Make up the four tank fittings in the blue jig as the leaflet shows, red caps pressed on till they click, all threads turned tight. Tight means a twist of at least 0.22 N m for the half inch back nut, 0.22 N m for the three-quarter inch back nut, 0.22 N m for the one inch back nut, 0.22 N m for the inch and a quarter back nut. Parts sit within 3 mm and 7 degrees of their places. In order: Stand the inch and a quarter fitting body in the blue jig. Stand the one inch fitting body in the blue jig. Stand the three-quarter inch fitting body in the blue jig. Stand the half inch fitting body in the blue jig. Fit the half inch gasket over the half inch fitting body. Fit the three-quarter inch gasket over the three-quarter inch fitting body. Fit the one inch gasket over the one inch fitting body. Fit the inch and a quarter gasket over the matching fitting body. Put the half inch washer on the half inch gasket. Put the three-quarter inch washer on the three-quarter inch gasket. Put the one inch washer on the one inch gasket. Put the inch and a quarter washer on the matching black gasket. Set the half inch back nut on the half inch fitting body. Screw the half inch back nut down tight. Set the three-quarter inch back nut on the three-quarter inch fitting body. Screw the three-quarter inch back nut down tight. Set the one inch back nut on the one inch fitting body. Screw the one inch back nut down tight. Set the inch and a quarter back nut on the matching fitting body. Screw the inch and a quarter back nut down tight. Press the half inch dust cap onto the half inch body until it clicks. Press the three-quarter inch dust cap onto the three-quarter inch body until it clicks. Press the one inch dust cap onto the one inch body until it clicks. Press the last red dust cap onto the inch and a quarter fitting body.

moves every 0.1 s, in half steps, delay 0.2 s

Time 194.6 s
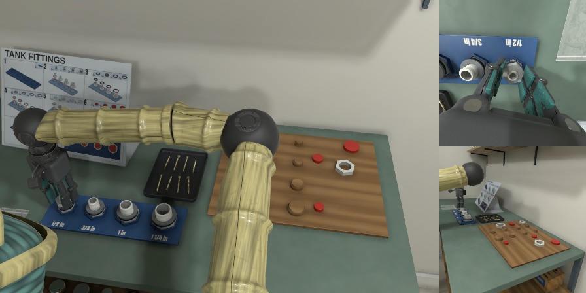C542 R398699424500600500415500552036e514629399

R499500498500606500500e493470492
R500502500500606500500e493470492
R500502500500604500500e492468490
R498502501500604500500e490464489
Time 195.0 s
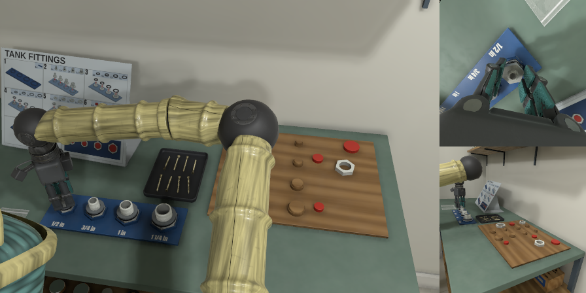C542 R398699424500600500477500597036e513623397

R498502501500606500500e488466489
R498502501500606500500e490466489
R498502501500606500500e487462486
R498502501500606500500e484460484
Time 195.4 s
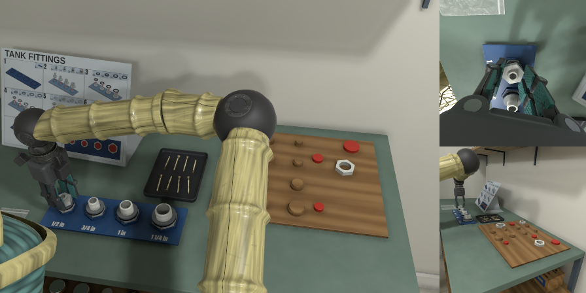C542 R398699424500600500553500585036e511615395

R498502501500606500500e482460485
R500502500500606500500e481458483
R500502500500606500500e478456480
R500502500500608500500e476454479
